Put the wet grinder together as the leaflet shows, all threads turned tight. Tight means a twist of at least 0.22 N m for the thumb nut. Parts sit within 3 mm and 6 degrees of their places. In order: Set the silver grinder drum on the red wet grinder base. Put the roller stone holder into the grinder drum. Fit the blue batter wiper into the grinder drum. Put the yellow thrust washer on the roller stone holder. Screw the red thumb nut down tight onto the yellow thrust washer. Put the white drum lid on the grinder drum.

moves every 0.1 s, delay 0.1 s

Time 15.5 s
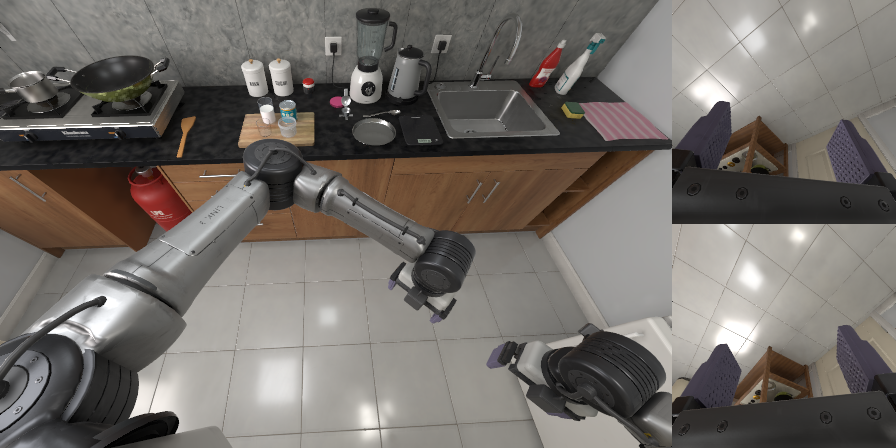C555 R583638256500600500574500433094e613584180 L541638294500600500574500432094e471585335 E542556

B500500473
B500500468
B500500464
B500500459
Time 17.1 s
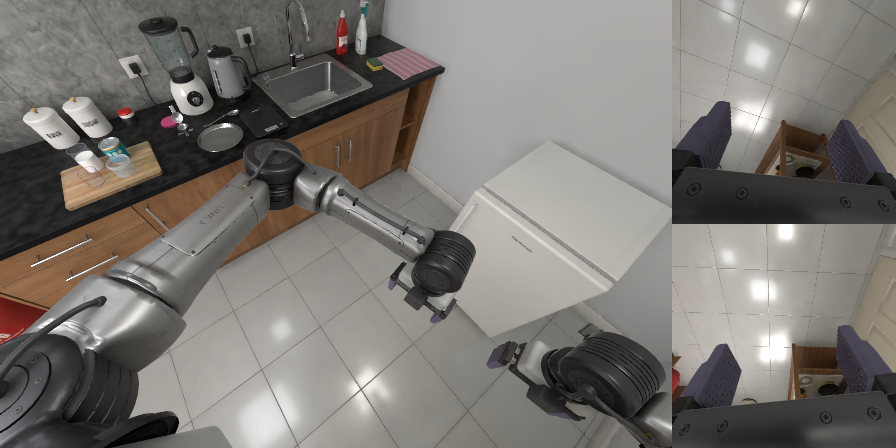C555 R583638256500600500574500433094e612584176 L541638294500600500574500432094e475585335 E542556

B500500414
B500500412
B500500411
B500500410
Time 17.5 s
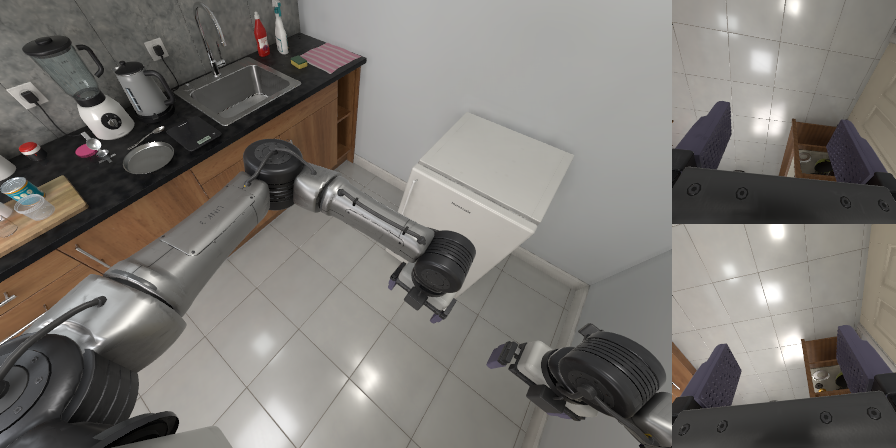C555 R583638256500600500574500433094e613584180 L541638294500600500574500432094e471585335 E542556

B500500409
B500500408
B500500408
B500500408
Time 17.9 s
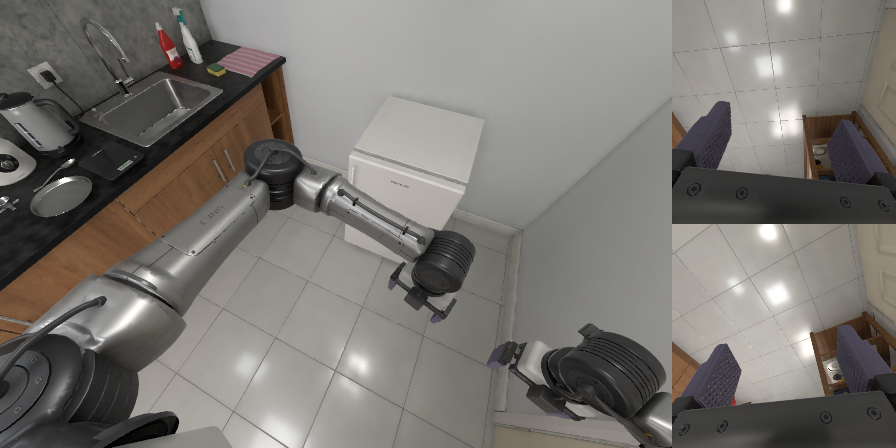C555 R583638256500600500574500433094e613584180 L541638294500600500574500432094e471585335 E542556

B500500408
B500500408
B500500410
B500500412
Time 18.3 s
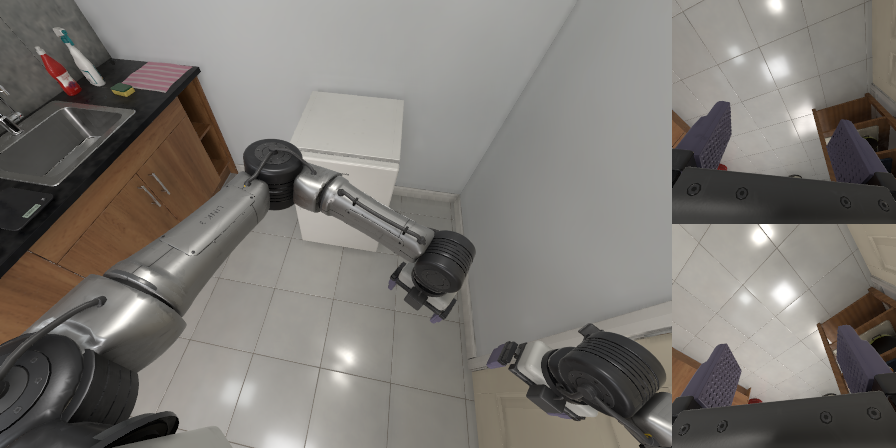C555 R583638256500600500574500433094e613584180 L541638294500600500574500432094e471585335 E542556

B500500413
B500500414
B500500416
B500500418
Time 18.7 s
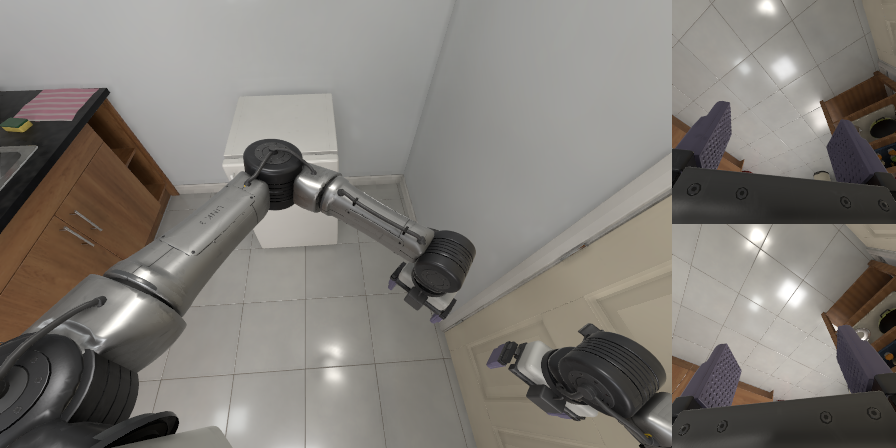C555 R583638256500600500574500433094e613584180 L541638294500600500574500432094e471585335 E542556

B500500421
B500500424
B500500427
B500500431
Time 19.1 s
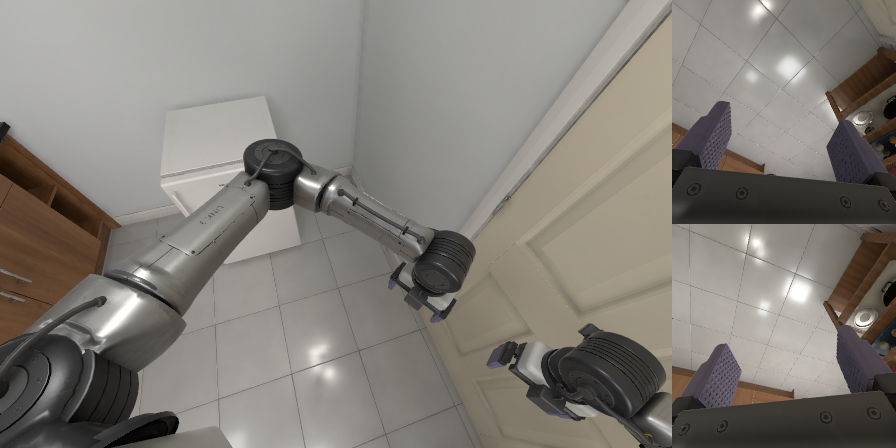C555 R583638256500600500574500433094e613584180 L541638294500600500574500432094e471585335 E542556

B500500434
B500500437
B500500442
B500500447
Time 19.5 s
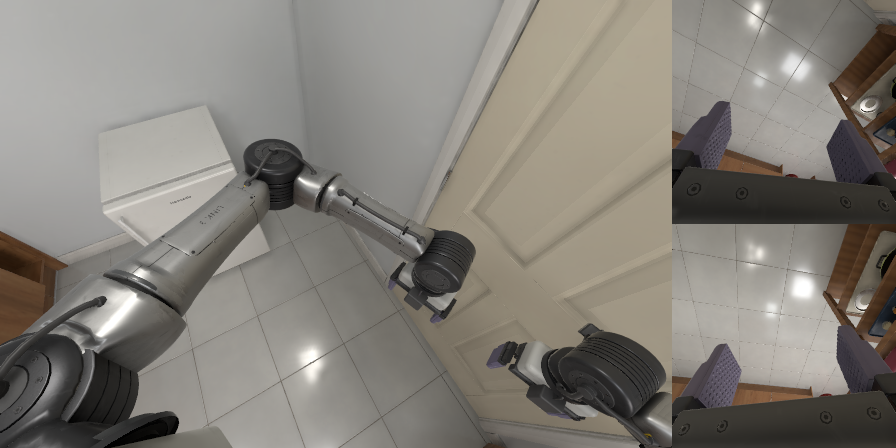C555 R583638256500600500574500433094e613584177 L541638294500600500574500432094e474585335 E542556

B500500451
B500500455
B500500459
B500500464
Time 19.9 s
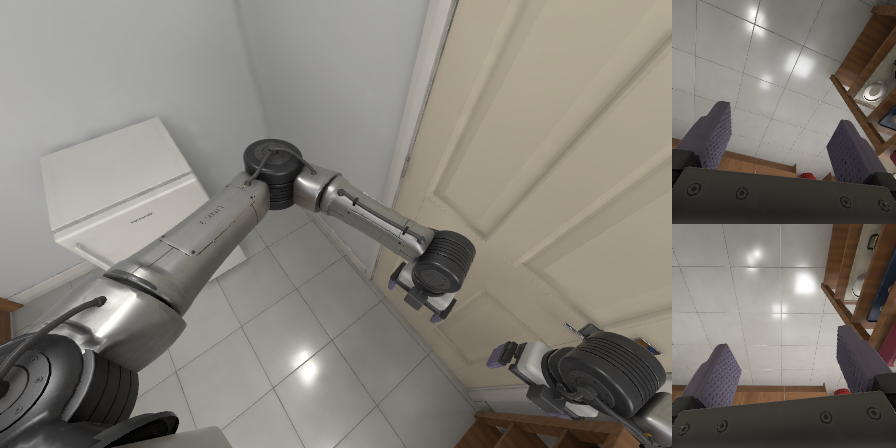C555 R583638256500600500574500433094e613584180 L541638294500600500574500432094e471585335 E542556

B500500469
B500500474
B500500479
B500500485
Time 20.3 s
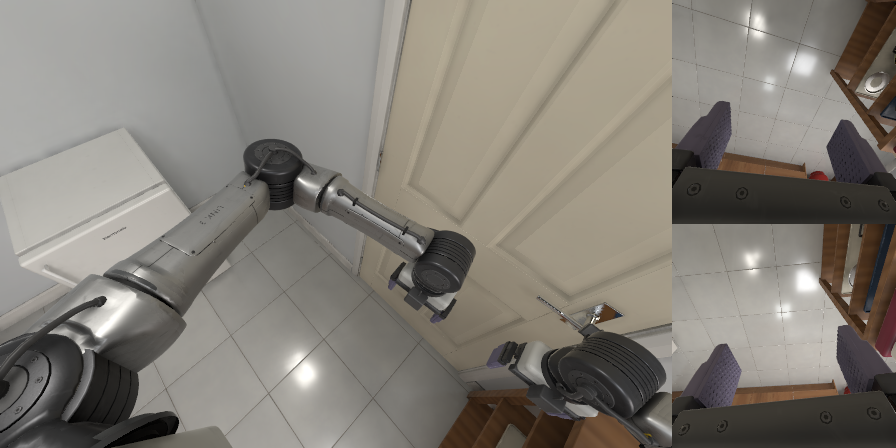C555 R583638256500600500574500433094e613584179 L541638294500600500574500432094e472585335 E542556

B500500490
hold
B500498499
B500494500
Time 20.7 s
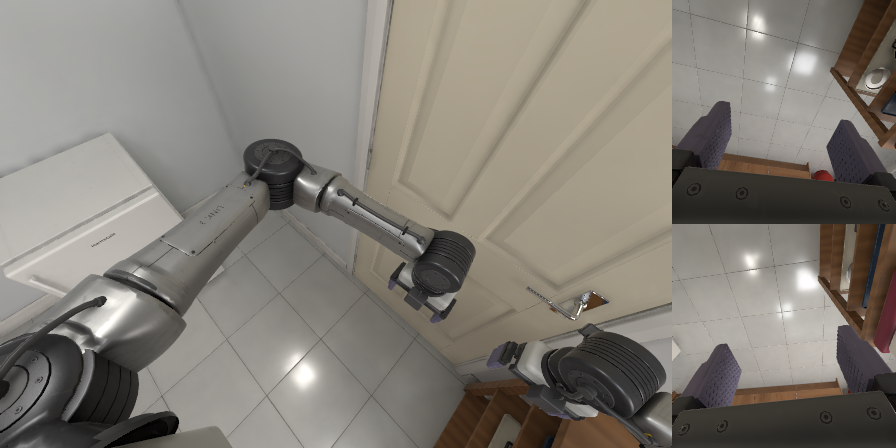C555 R583638256500600500574500433094e613584180 L541638294500600500574500432094e471585335 E542556

B499489500
R501500499 B499483500
B499476500
B499471499
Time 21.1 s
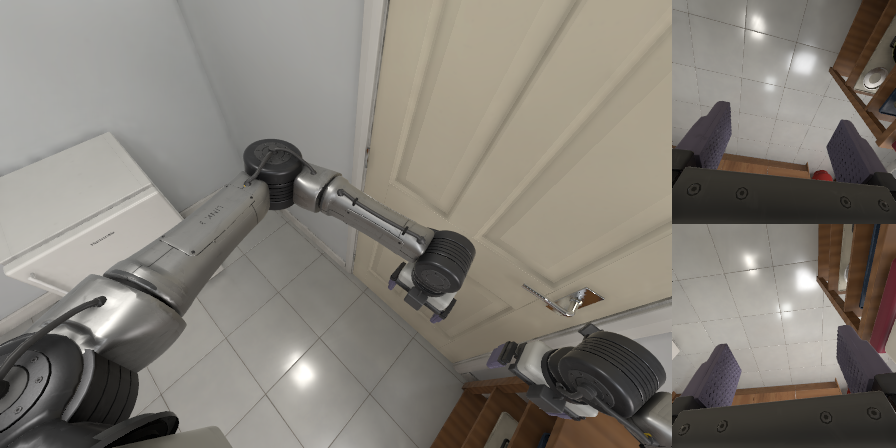C555 R583638256500600500574500433094e614584180 L541638294500600500574500432094e472585334 E542556

B498466499
B498461500
B498456500
B498451500
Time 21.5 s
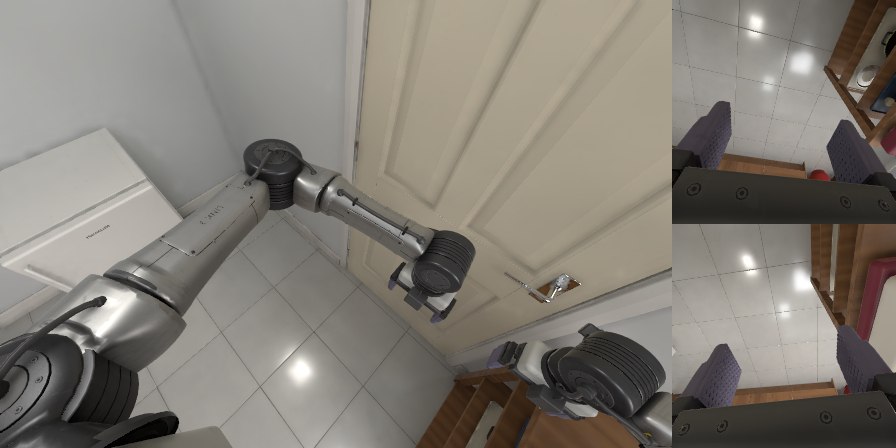C555 R582638256500600500574500433094e613584180 L541638294500600500574500432094e471585335 E542556

B497447500
B497443500
B497439499
B497435499
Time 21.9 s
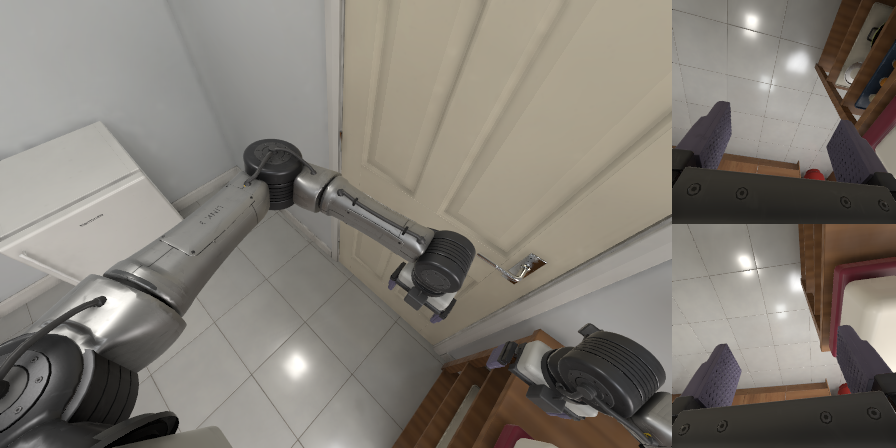C555 R583638256500600500574500433094e615585178 L541638294500600500574500432094e473585333 E542556

B497432500
B497429500
R500500500 B496427500
B496425500
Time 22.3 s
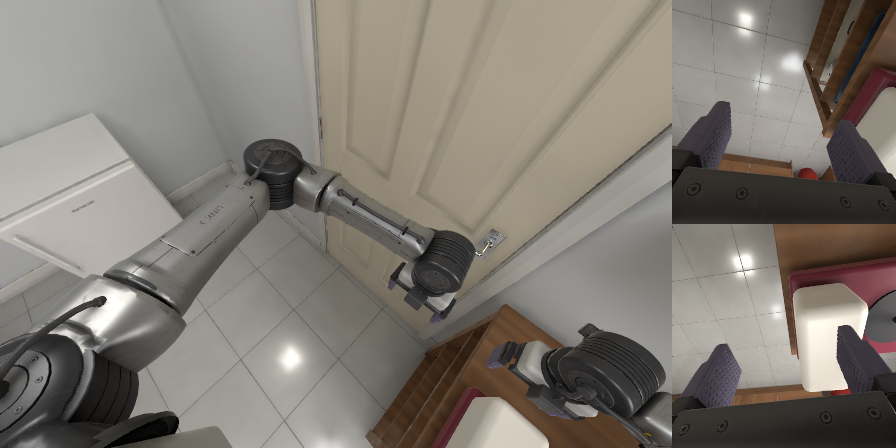C555 R583638256500600500574500433094e613585180 L541638294500600500574500432094e471585335 E542556

B496424500
B496422499
B496422499
B497421500
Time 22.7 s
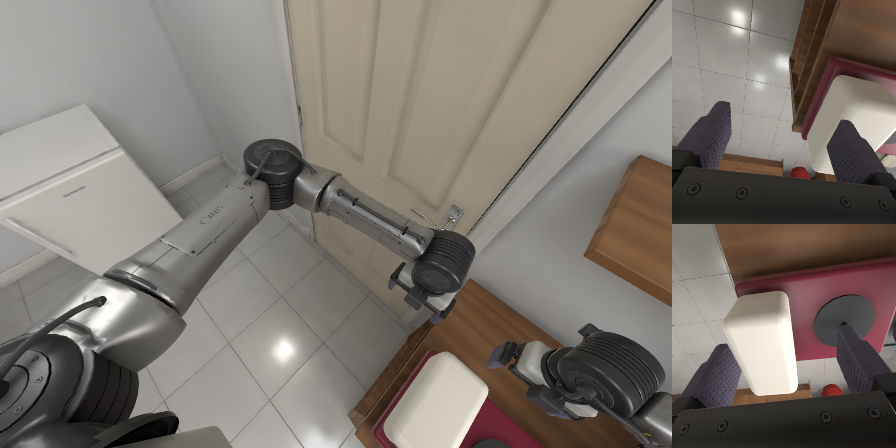C555 R583638256500600500574500432094e613585180 L541638294500600500574500432094e471585335 E542556

B497421500
B496421500
B496423499
B497424499
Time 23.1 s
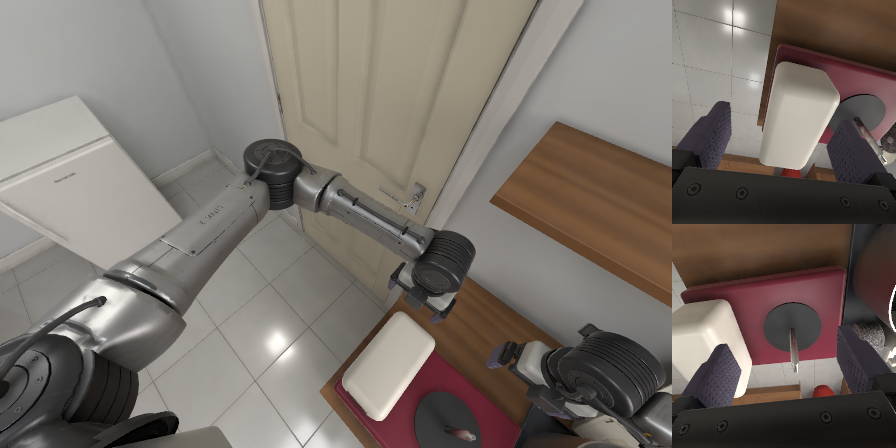C555 R583638256500600500574500433094e613585180 L541638294500600500574500432094e471585335 E542556

B497427499
B497429500
B497431500
B497434500
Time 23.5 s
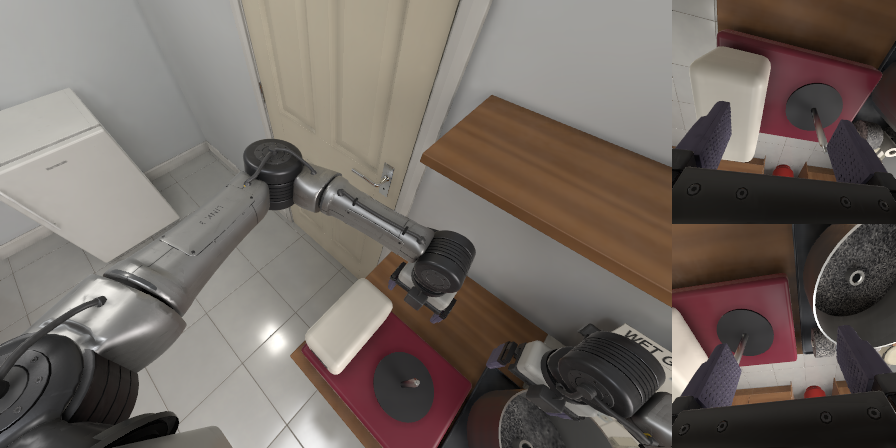C555 R583638256500600500574500433094e613584180 L541638294500600500574500432094e471585335 E542556

B497437500
B497441500
B497445500
B498449500
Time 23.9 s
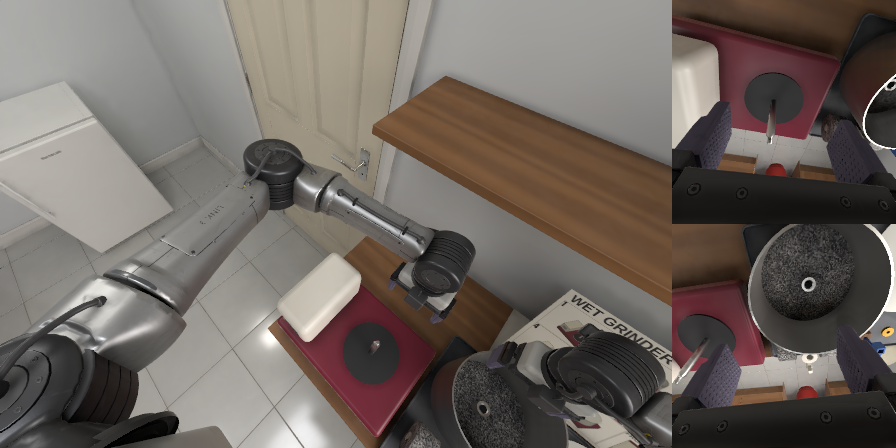C555 R583638256500600500574500433094e613585180 L541638294500600500574500432094e471585335 E542556

B498454499
B498459499
B499464500
B499469500
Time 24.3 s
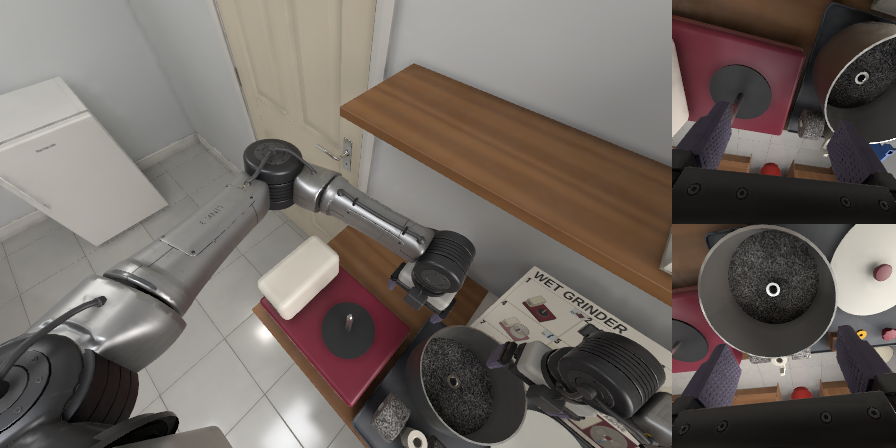C555 R583638256500600500574500433094e613584181 L541638294500600500574500432094e471585335 E542556

B499475500
B499480500
B499486500
B499491500
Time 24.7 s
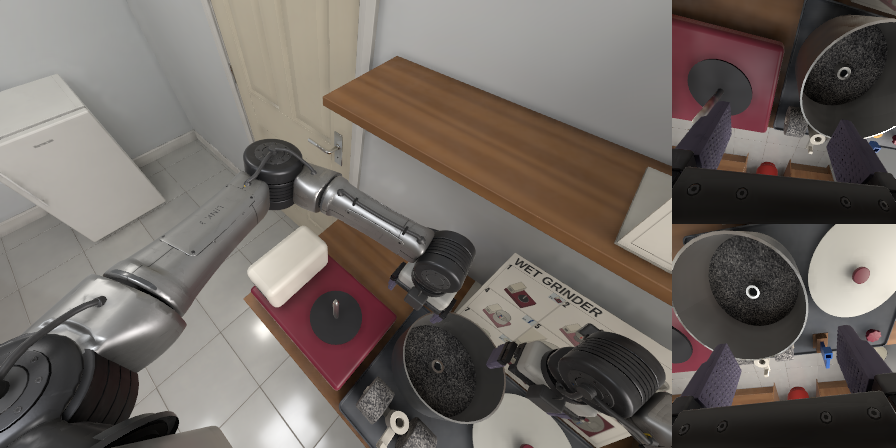C555 R583638256500600500574500433094e613585180 L541638294500600500574500432094e471585335 E542556

hold
hold
hold
hold
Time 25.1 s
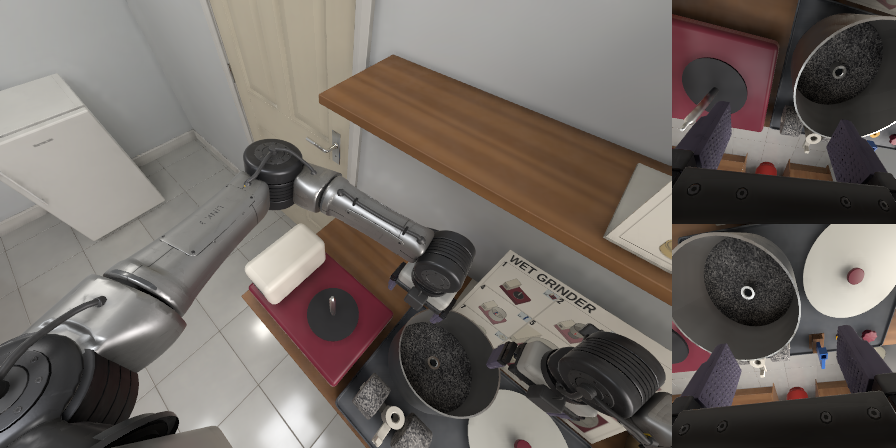C555 R583638256500600500574500433094e613585180 L541638294500600500574500432094e471585335 E542556

hold
E496501
E477507
E446517
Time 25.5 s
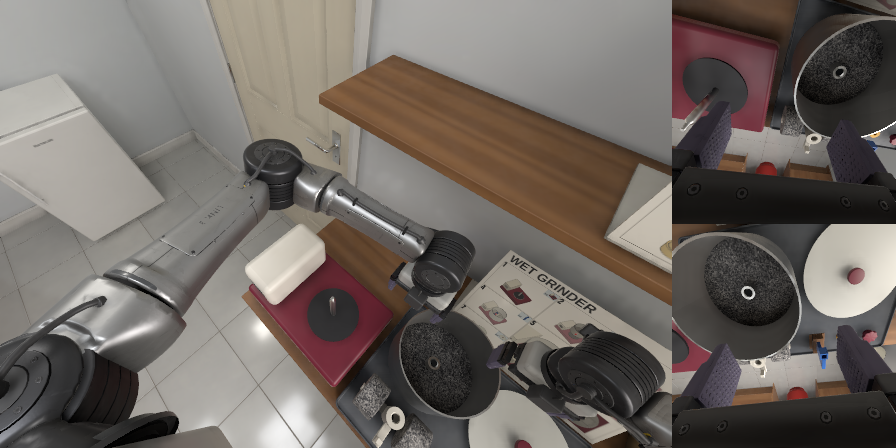C555 R582638256500600500574500433094e613585181 L541638294500600500574500433094e471585335 E542556

E411527
E385535
E376538
E385535
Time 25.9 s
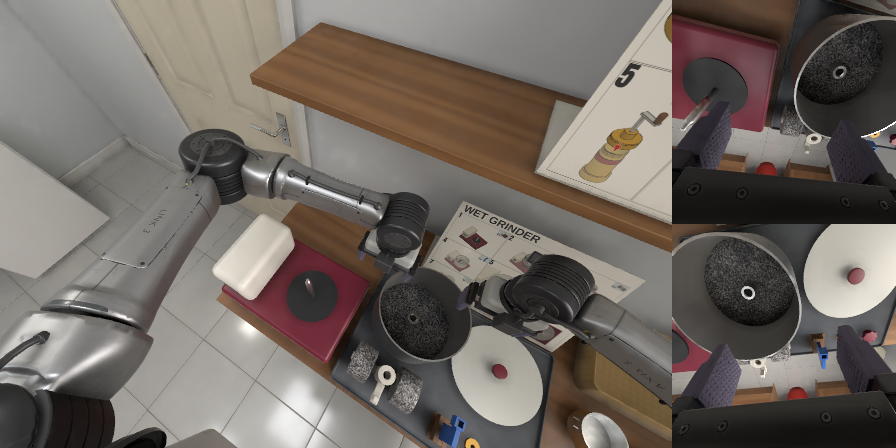C560 R572637281500600500590500457094e623583217 L522637305500600500590500456094e442584324 E525561

E412527
hold
hold
hold
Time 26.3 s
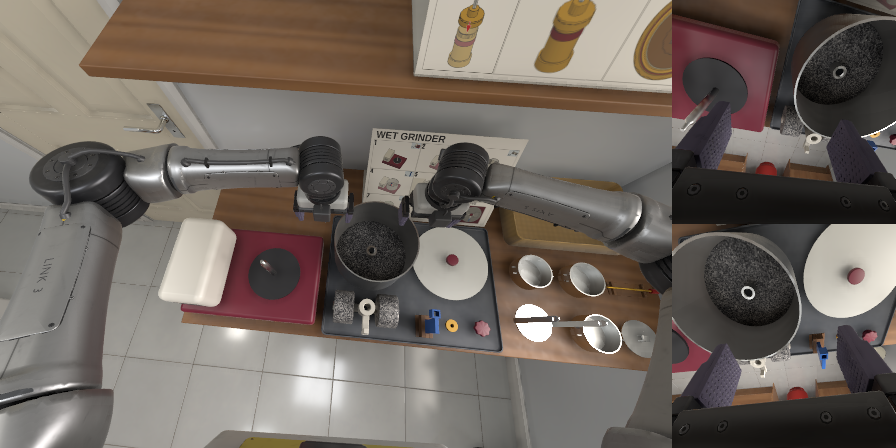C568 R547635309500600500600500496094e619581271 L491635311500600500600500496094e411582297 E502568

hold
hold
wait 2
R501506499500500500460 L501506499500500500460
R503513497500501500460 L503513498500501500460
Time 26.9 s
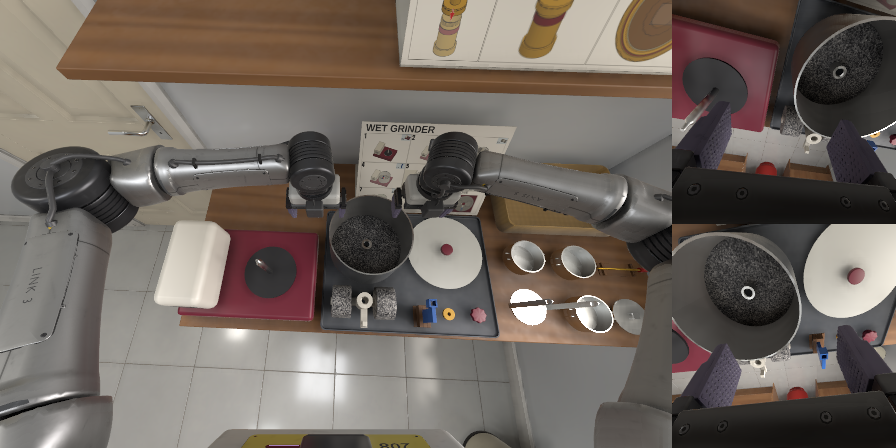C568 R545635310500600500600500499094e618581275 L489635311500600500600500499094e409582294 E500569

R506526493500502500460 L506526496500502500460
R508535491500502500500 L508535495500502500500
R510541490500502500460 L509541495500502500500
R509540491500502500460 L509540495500502499500
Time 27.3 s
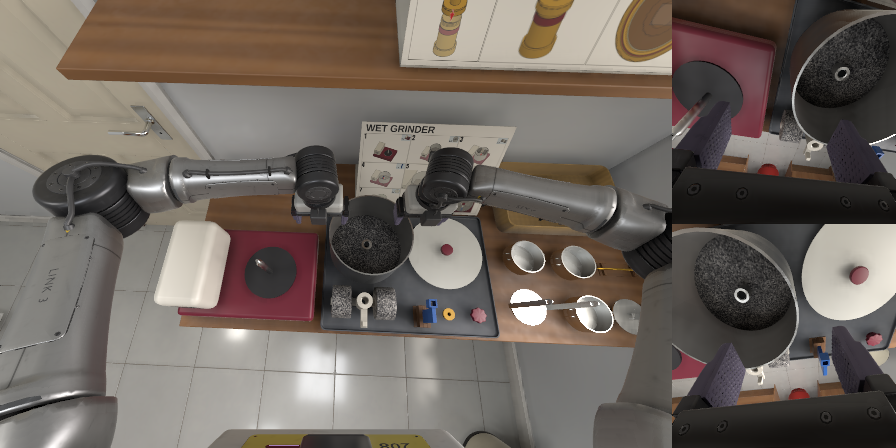C568 R547644308500600500600500497081e619585272 L491644310500600500600500497094e411587294 E500569

R507531493500502500464 L507531496
R504519495 L505520497501501500460
R502509498 L502509500501501500460
L501503500500501500467
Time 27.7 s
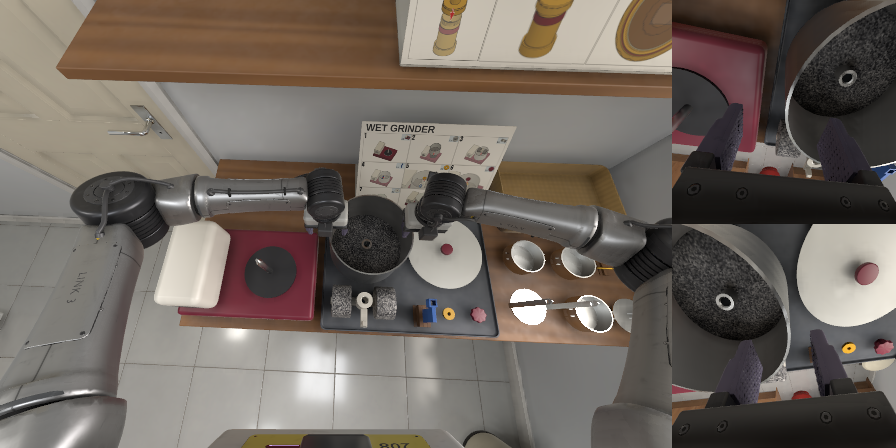C568 R550657305500600500600500495045e621591269 L494657308500600500600500495069e415595293 E500569

hold
hold
hold
R501504501 L500504501e501498501
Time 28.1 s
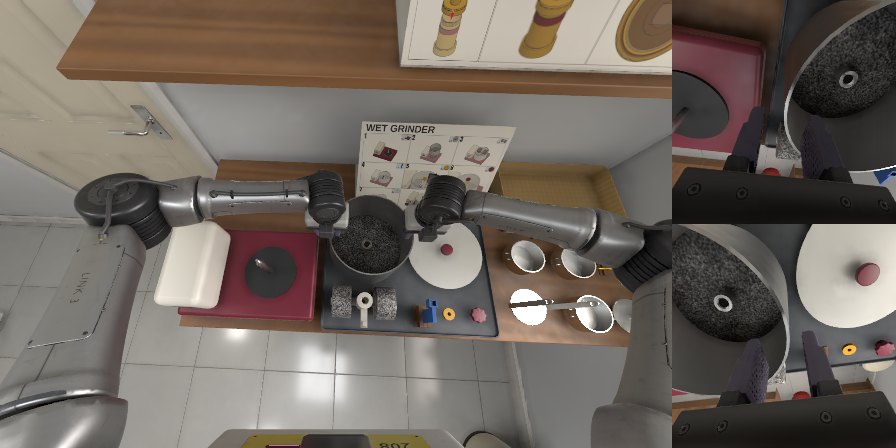C568 R550658305500600500600500495036e621592269 L494658308500600500600500494036e415595293 E500569

R502509502 L501509502
R502518502 L502517503
R502524503 L503524503
R502527503 L502527502
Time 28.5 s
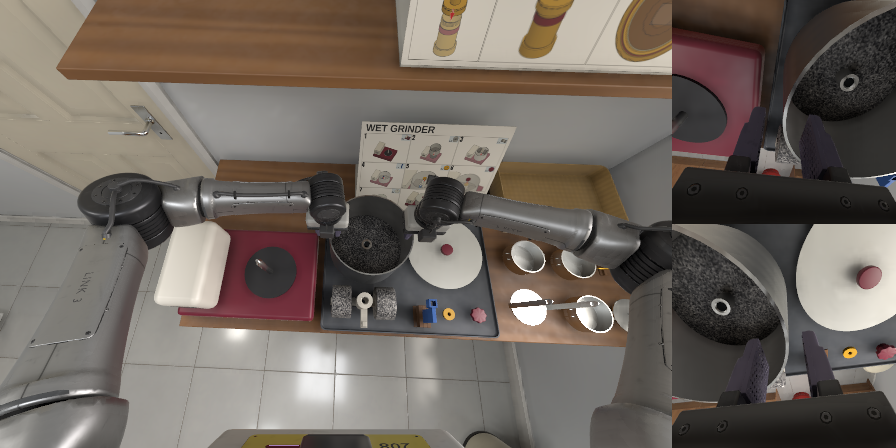C568 R551661306500600500600500495036e620593269 L494661309500600500600500494036e416596293 E500569

R501525502 L501526501
R501520500 L500520501
R500514500 L500514500
hold
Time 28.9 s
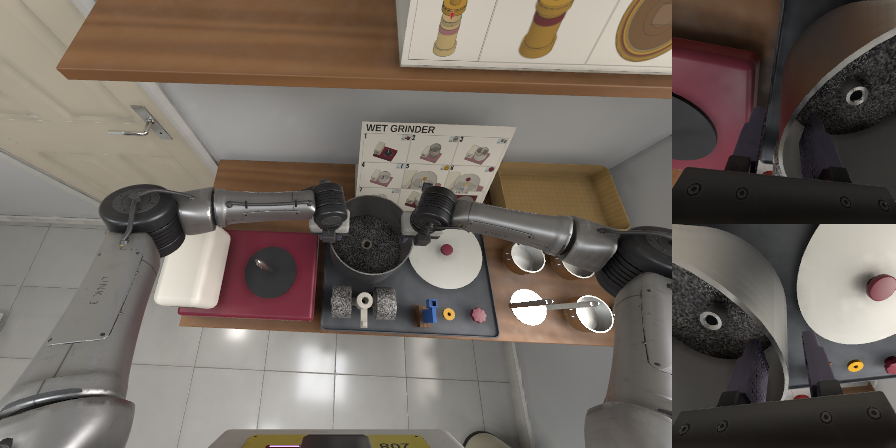C568 R551671306500600500600500495036e618598269 L495671309500600500600500494036e419602291 E500569

R500502501 L501502500
R500500500
R500500500500500500464 L500500500500500500464
hold
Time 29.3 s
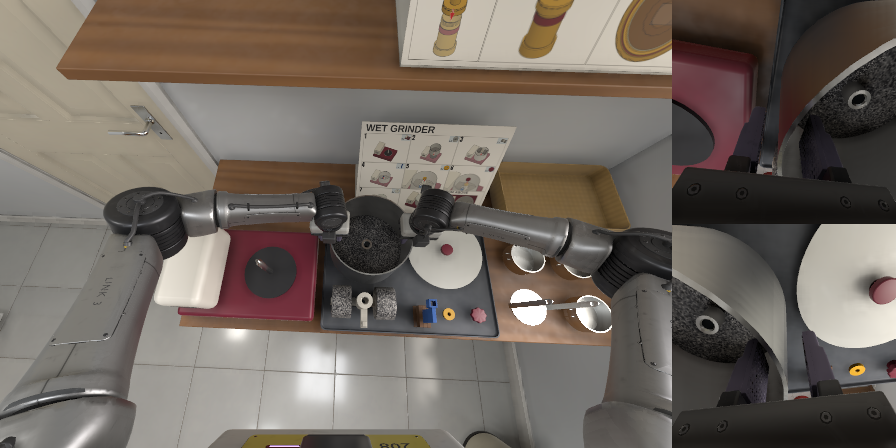C568 R551673306500600500600500495036e618599269 L495673309500600500600500494036e419603291 E500569

hold
hold
hold
hold
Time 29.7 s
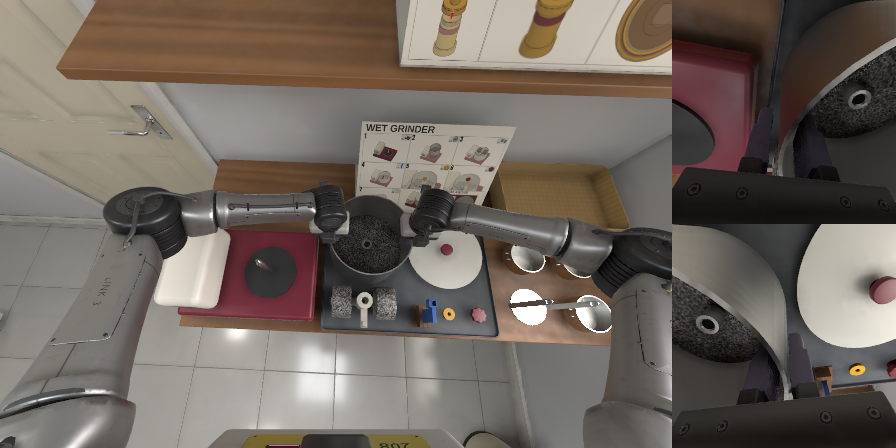C568 R551673306500600500600500495009e618599269 L495673309500600500600500494019e419603291 E500569

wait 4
L501500500500501500500
hold
hold
R500494500 L501494500
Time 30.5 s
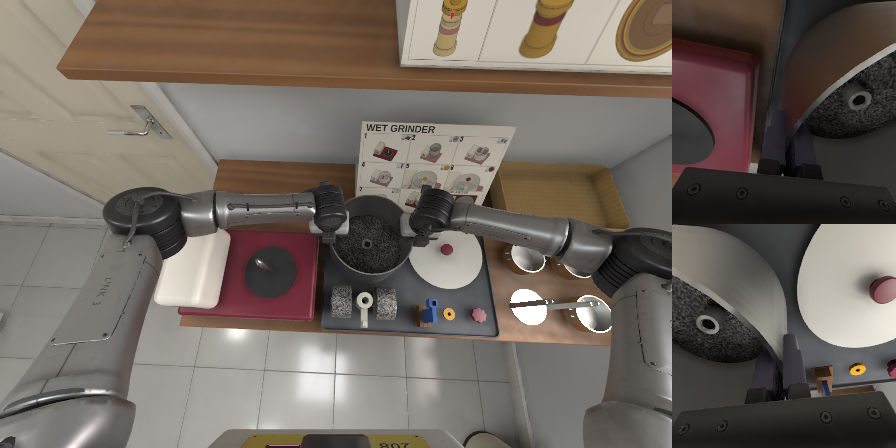C568 R551673306500600500600500495004e618599269 L495673309500600500600500496005e419603291 E500569

R500486500 L501486500
R500471501 L501471501e496482506
R500457504 L501457503
R500444504 L501445504
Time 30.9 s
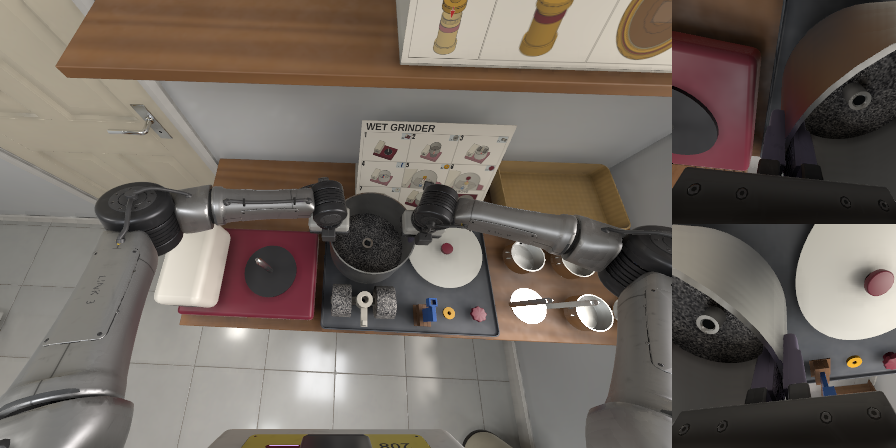C568 R551669306500600499600500495004e619596269 L495669309500600499600500496005e418600292 E500569

R499440502 L500441502
R496440500e504472505 L496440500
R490443499e501474507 L491442499
R480448496e492479513 L480448495
